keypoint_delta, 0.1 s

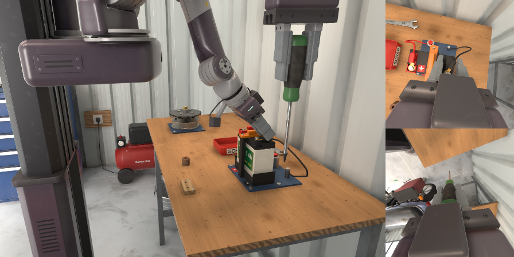R 162 50 441, 0 100 0, 100 0 9, 30. L 195 238 697, 63 76 16, 24 0 -97, 33. Base. Camera 395, 0 31 95, 100 1 0

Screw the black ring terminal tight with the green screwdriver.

R500500500529500504470500498 L488515498526472506526472506 B500500500
